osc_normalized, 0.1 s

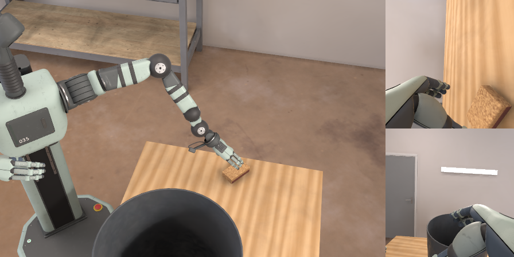R 487 -60 643, -15 79 -59, 86 40 32, 81, tips 13 -10 103, 18 89 104, 3 90 105, -11 90 102. L 408 659 110, -2 45 -89, -98 -18 -7, 81, tips 13 10 103, 18 -89 104, 3 -89 105, -11 -90 102. Camera 1346 -90 1552, -59 36 -72, 53 85 -1

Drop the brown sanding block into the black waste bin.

[0.000, 0.000, 0.000, 0.000, 0.000, 0.000, -1.00, 0.000, 0.000, 0.000, 0.000, 0.000, 0.000, 0.000, 0.000, 0.000, 0.000, 0.000, 0.000, 0.006, 0.012, -0.032, 0.000, 0.000, 0.000, -1.00, 0.000, -0.019, 0.006, 0.000, 0.006, 0.006, 0.000, 0.006, 0.000, 0.000, 0.006, 0.000]
